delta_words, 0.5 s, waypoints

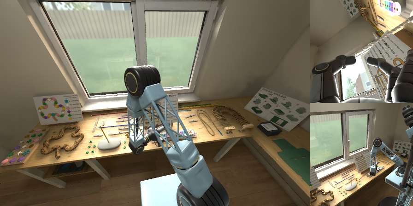R 89 664 517, 76 2 65, -39 81 43, 28, tips 0 -27 158, 30 125 157, 0 25 160, -30 125 157. Base. Camera 906, 0 65 76, 100 0 0

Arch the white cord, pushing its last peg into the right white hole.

R right 7 away 4 tipaway 35 cw 3 tipleft 28 close 1t500500500i500500500m500500500r500500500 B500500500
